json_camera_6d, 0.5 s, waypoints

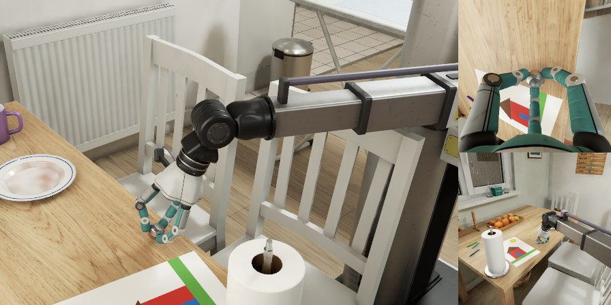R -141 149 1049, -46 82 36, 88 35 32, 26, tips 0 -19 145, 19 11 146, -18 11 146. Camera 718, 4 -85 -52
{"arm": {"position": [-0.141, 0.149, 1.049], "rotation": [-0.135, -0.459, 0.878, 0.879, 0.353, 0.320], "gripper": 0.026, "thumb": [0.000, -0.019, 0.145], "index": [0.019, 0.011, 0.146], "middle": [-0.018, 0.011, 0.146]}}

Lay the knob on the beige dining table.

{"arm": {"position": [-0.156, 0.164, 1.050], "rotation": [-0.125, -0.479, 0.869, 0.945, 0.211, 0.252], "gripper": 0.010, "thumb": [0.000, -0.007, 0.140], "index": [-0.003, 0.004, 0.135], "middle": [0.003, 0.001, 0.134]}}
